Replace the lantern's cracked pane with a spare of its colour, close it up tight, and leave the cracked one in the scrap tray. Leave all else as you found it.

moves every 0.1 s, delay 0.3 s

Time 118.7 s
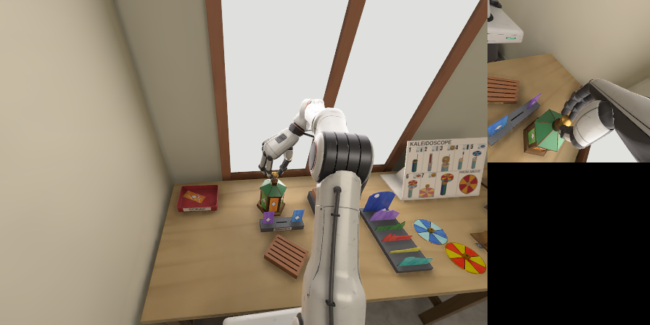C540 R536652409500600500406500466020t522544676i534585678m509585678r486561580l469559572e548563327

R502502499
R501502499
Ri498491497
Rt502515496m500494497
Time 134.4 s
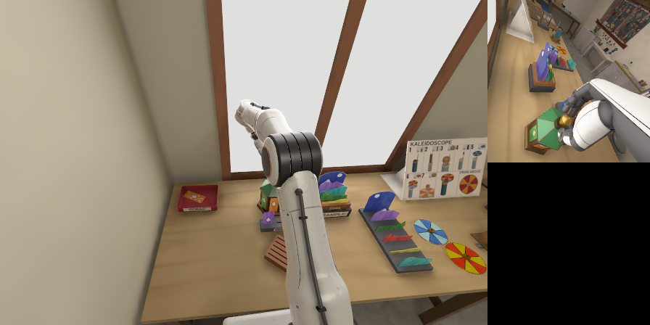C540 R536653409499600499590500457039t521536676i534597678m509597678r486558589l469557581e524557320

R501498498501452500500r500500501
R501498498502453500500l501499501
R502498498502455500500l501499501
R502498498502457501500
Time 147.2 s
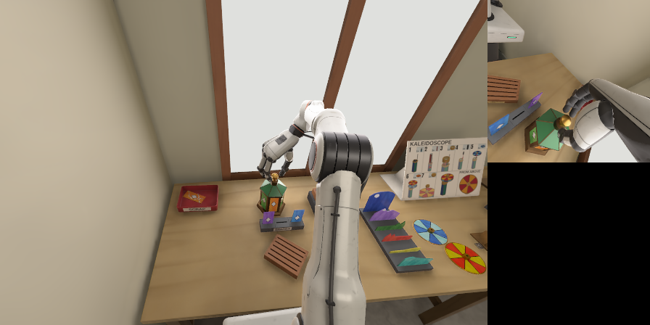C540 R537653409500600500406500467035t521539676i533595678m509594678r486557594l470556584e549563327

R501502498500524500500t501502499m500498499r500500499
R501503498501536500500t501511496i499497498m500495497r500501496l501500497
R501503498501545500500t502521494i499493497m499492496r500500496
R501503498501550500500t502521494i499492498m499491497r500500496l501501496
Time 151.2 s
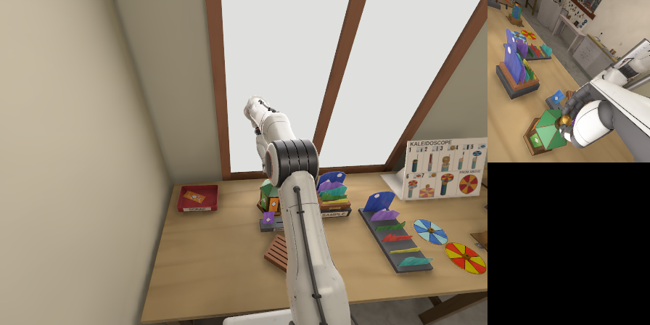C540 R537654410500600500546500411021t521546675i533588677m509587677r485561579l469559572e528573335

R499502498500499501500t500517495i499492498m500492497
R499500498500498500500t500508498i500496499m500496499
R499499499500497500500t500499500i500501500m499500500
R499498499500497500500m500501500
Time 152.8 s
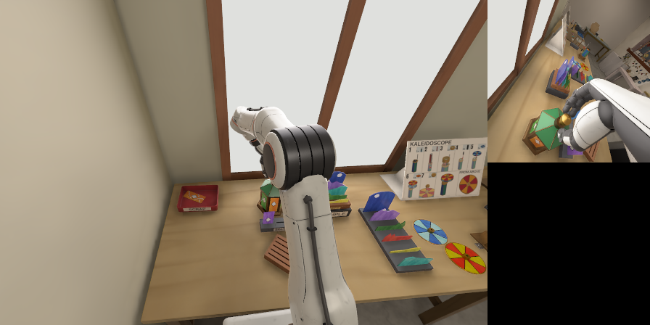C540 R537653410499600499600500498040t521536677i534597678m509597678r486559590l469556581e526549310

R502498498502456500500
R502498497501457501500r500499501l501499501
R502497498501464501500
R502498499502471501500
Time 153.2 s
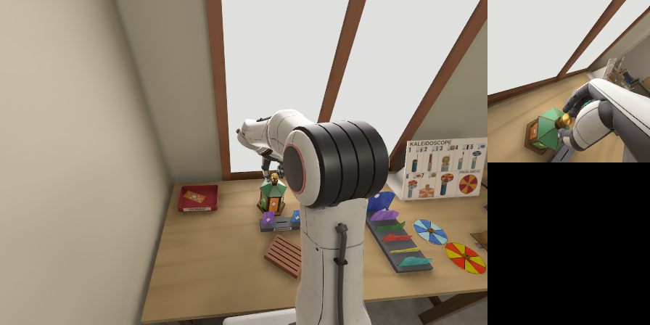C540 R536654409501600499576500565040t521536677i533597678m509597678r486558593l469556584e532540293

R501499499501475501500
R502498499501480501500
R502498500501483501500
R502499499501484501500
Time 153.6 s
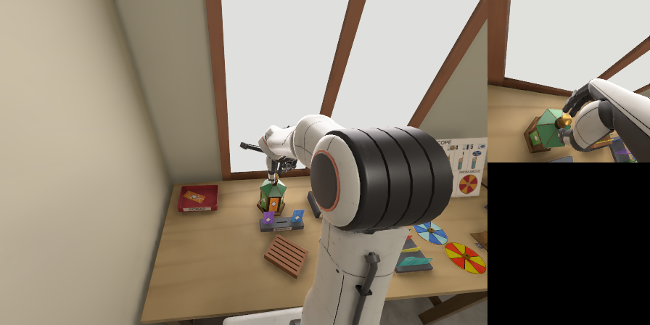C540 R536653409500600499530501595040t521536677i533597678m509597678r486557594l470555585e536537287

R502499499501485500500
R502499500500486500500
R501499500500485501500
R501499500500485501500
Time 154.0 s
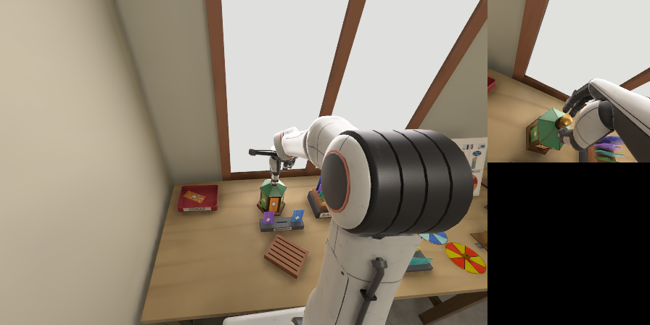C540 R536653409500600499508501600040t521536677i533597678m509597678r486557594l470555585e538537286

R500499499500484501500
R500499499500483501500
R501499500501481501500
R501499500501477501500
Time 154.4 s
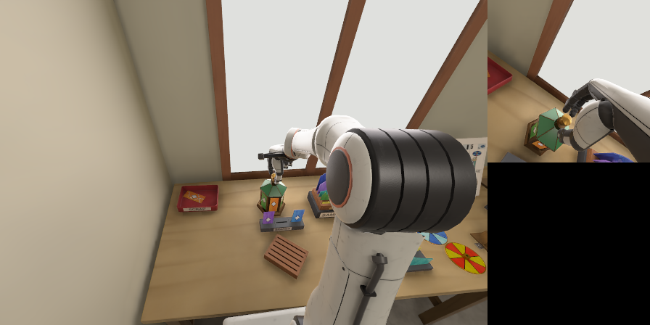C540 R537653409501600499483501598040t521536677i533597678m509597678r486557594l470555585e539538288

R501499500500474501500
R501499500500470501500
R501499500500464501500
R501500499499460501500
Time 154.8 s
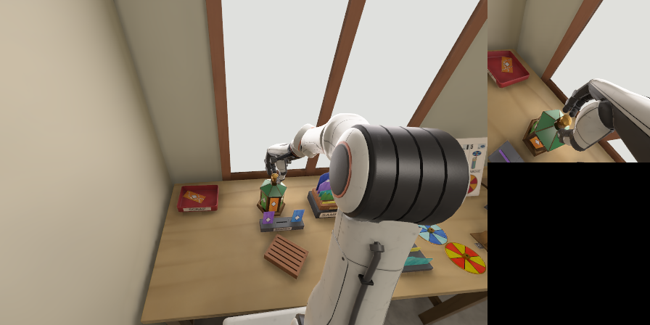C540 R537653409501600500451501587040t521536677i533597678m509597678r486557594l470555585e542539293

R501500499499456501500
R501500500499453501500
R502500500498452500500
R501501499498454500500
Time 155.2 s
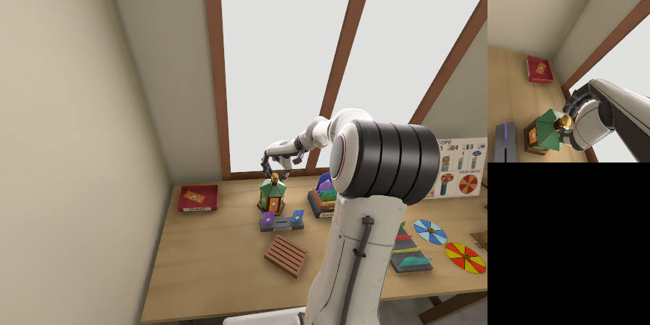C540 R537653409501600501415500552040t521536677i533597678m509597678r486557594l470555585e547546306

R500501499498461500500
R500500499498471500500
R500500499498485499500
hold
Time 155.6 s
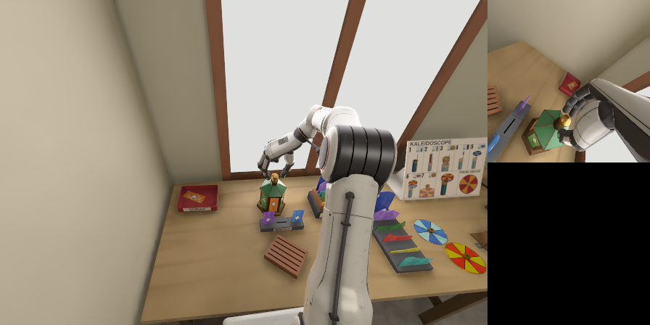C540 R537653409500600502401500485040t521536677i533597678m509597678r486557594l470555585e549559323

hold
hold
R501499498499501500500t500504500i500495500m500496500
R501499498499502500500t500510500i500490500m500490500
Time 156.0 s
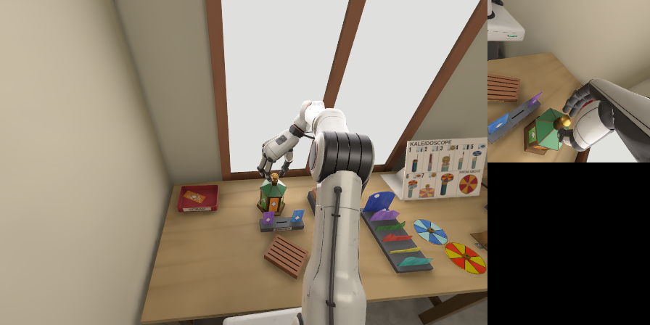C540 R537653410500600500406500466040t521536677i533597678m509597678r486557594l470555585e548563327

R501500499500502500500t500512500i500488500m500487500
R500500499500504500500t500504499i500497499m500498499
R500500499500514500500t501509497i499496498m500497497r500501497l500501498
R501502499500525500500t502517494i498492497m500493496r500500496l501501496
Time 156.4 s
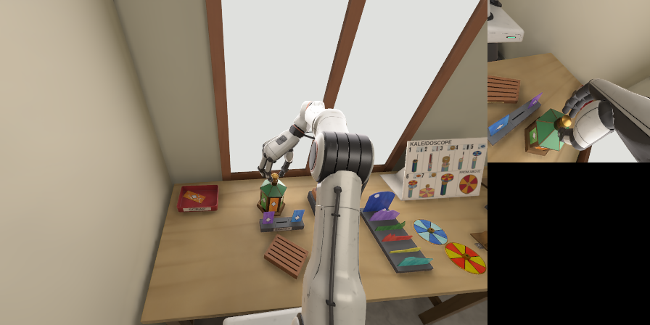C540 R537653409500600499406500467027t521542677i534590679m509591678r486557594l470555585e549563327

R501502498500536500500t502521494i498490497m500491497r500500496
R500503498501545500500t502519494m499491497r500500496l501501496
R500503498501549500500t502519494i499489497r500500496l501501496
R500503497501550500500r500501496
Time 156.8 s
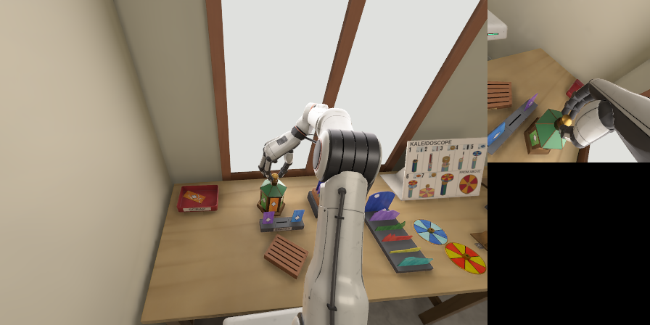C540 R537654409500600499400500494021t521546676i533588678m509588677r486557590l470556582e549556319

R500503498501547499500m500492497r500501496l500501497
R500503497501543499500i498490497r500501496l500501497
R500503497501536499500
R500503498501529499500r499501497l500501497
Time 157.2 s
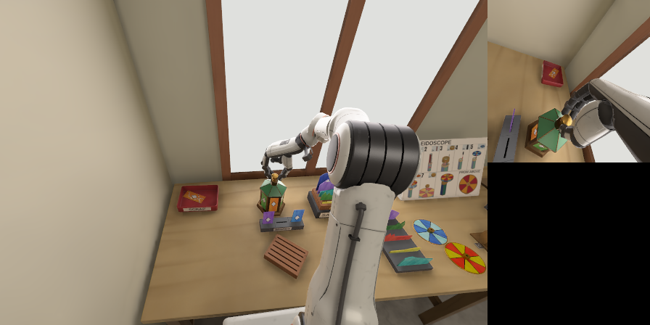C540 R537654409499600498422501562020t521546676i534587678m508588677r486558586l470557577e545543302

R500503498501525498500
R500503497500521498500r499502498l500501498
R500504498500519499500
R500504498500517499500
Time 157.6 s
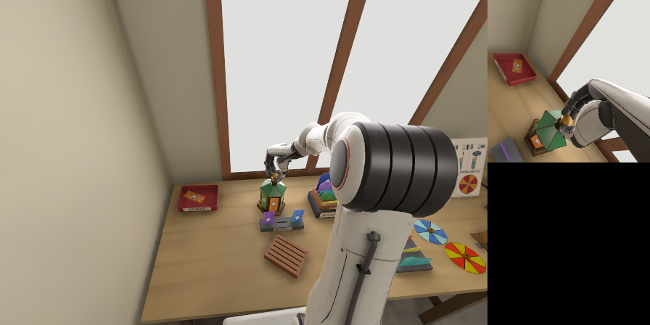C540 R537654409499600499467501594020t521546676i534587678m509588677r486559581l469559573e541539291

R500504497500515499500r500502499
R500504498499515499500
R500504498499514499500
R501504498499514499500
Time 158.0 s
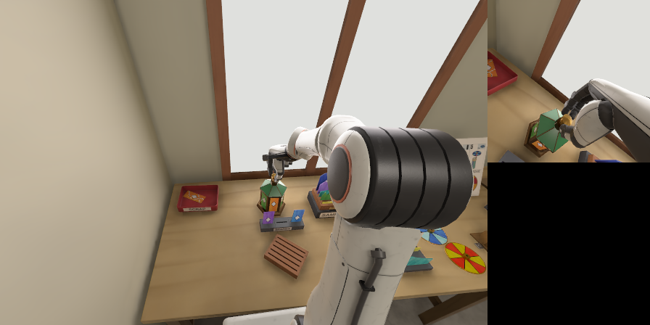C540 R537654409499600500489500599020t521546676i534587678m509588677r485560580l469559573e539537287

R501504497499514499500
R500504497499515499500
R500504498499516499500
R500504498499519499500
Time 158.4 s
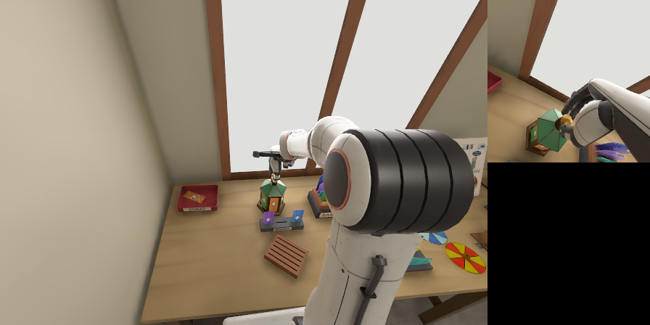C540 R537654409499600500514500599020t521546676i534587678m509588677r486561580l469559572e537537286

R501504498499524499500
R500504498499528499500
R500504498499534499500
R500504498499542499500
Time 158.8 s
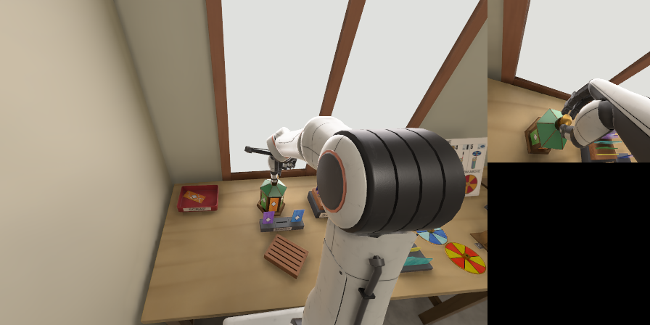C540 R536654409499600500542500591020t521546676i534587678m509588677r486561580l469559572e535538288

R500504498498545499500
R500505498498547499500
R500505498498549500500
R500505499498549500500
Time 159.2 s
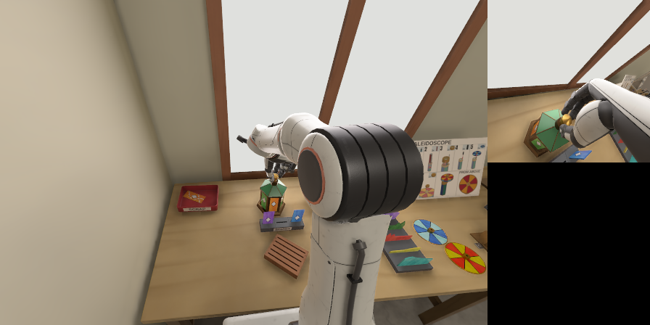C540 R536654410499600501580500560020t521546676i534587678m509588677r486561580l469559572e530541297

R500505499497549500500t504519494
R500505499498551500500
R500505499498552501500
R500504499498550501500
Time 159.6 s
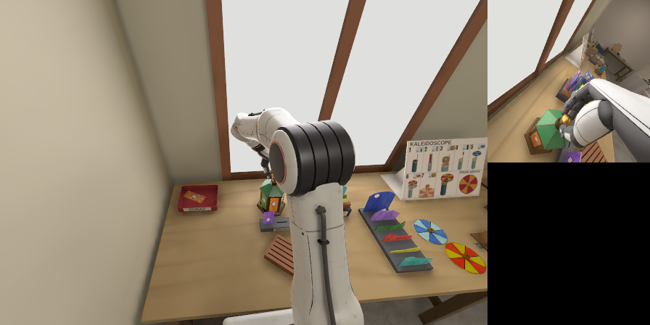C540 R537654410500600501600500491020t521546676i534587678m509588677r486561580l469559572e525553316

R500505499498544501500
R500504499499534501500
R500504498499520501500
R500504498499507501500
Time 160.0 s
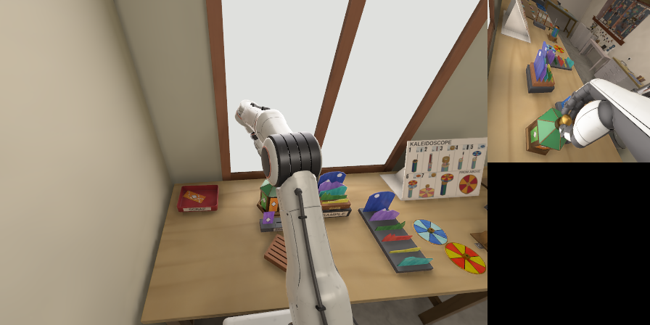C540 R537654410501600500561499421020t522546676i534587678m509588677r486561580l469559572e526570332

hold
hold
R499502498t501512497i499493498m500496499
R499500498500498501500t500502500i500499500m500499500
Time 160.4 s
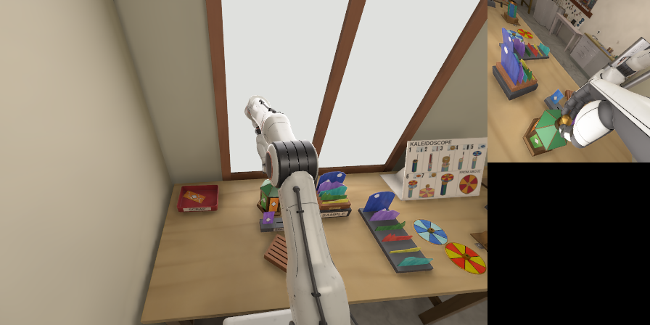C540 R537654410501600500546499411020t522546676i534587678m509587677r486561580l469559572e528574336

Rt500499500i500501500m500501500
R499499498500498501500t500499500i500502500m500501500
R500499499500496500500t500498500i500502500m500502500
R500499499500494500500t499498500i500502500m500503500
R500499498500486500500t499493500i499508500m500507500r500498503l501498503
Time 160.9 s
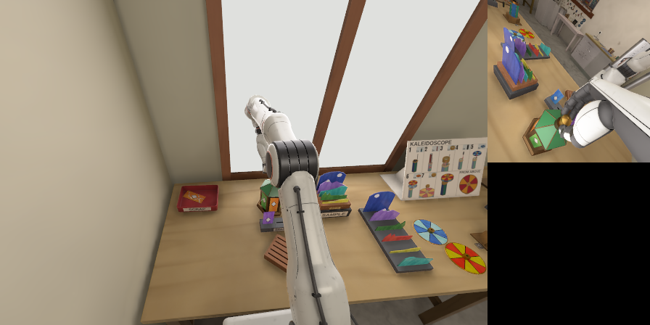C540 R537653410500600500548500412023t522544676i535589678m509588677r486561580l469559572e528573335

R500499498500475500500i499508500m500507500r500497505l500499505
R499499498500463500500i499505500r500497509l501496505
R500498498501453500500i500501500r500498507l501498507
R500498498501449500500r500500505l500500505
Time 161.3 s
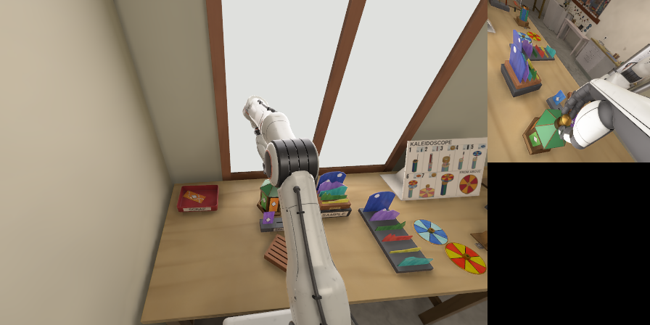C540 R537653410500600499562499421034t522539676i534594678m509594677r486560582l469558574e526568331

R500497498501449500500m500500501r500500503l500501504
R500498498501450499500r500500503l501500503
R501498498501451499500r500500503l501500502
R501498498501452500500r500500502l501499502
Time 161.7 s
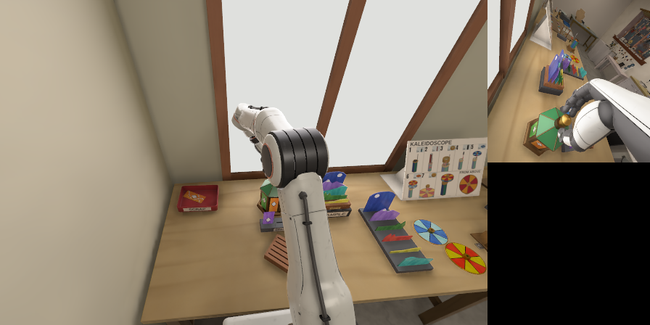C540 R536654410499600499599500489040t521536676i534597678m509597677r486558590l469557582e525552315

R502498498501453501500
R502498498502455501500
R502498498502457501500
R502497498502463500500
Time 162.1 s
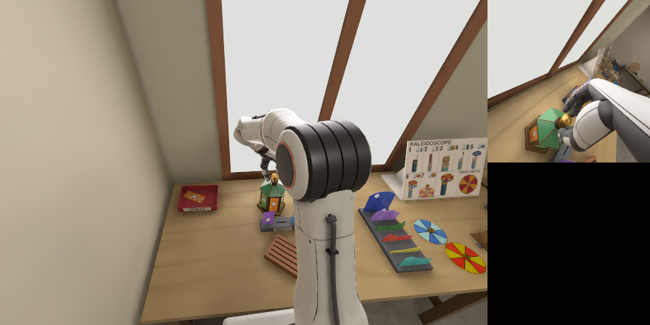C540 R536654409500600498586501550040t521536676i534597678m509597678r486558593l470556584e530541297

R502498499501470501500
R501498499501476501500
R502498499501480501500
R502498499501483501500
